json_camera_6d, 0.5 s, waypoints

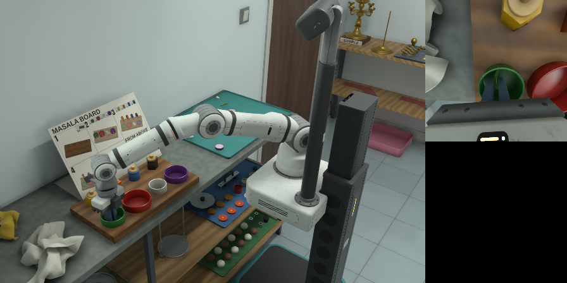R -349 274 1488, -1 86 52, 50 -44 74, 9. Base. Camera 1043, 1 -86 -52
{"arm": {"position": [-0.349, 0.274, 1.488], "rotation": [-0.867, -0.264, 0.423, 0.498, -0.445, 0.744], "gripper": 0.009}, "base": [0.000, 0.000, 0.000]}

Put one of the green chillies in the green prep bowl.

{"arm": {"position": [-0.350, 0.274, 1.488], "rotation": [-0.867, -0.263, 0.423, 0.498, -0.445, 0.744], "gripper": 0.016}, "base": [0.000, 0.000, 0.000]}
